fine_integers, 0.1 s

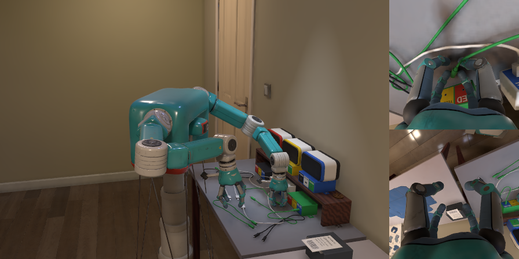R 348 -332 215, 16 2 -99, 62 78 12, 55, tips 0 -34 123, 34 0 123, 0 34 123, -34 0 123. L 477 101 14, 2 1 -100, -75 66 -1, 25, tips 0 19 123, 19 0 123, 0 -19 123, -19 0 123. Base. Camera 570 -1514 816, -28 92 -27, 96 29 -1
34832,-33222,21506,9965,28251,1122,5517,0,-3412,12296,3402,0,12277,0,3444,12346,-3414,0,12270,47676,10132,1385,-12919,28417,-4,2470,0,1928,12312,1889,0,12305,0,-1882,12336,-1903,0,12301,0,0,0

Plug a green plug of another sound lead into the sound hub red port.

34822,-33210,21506,9963,28249,1123,5516,0,-3501,12288,3369,0,12270,0,3466,12339,-3439,0,12273,47652,10267,1487,-12325,28687,-4,2514,0,1896,12291,1901,0,12301,0,-1893,12332,-1868,0,12321,0,0,1
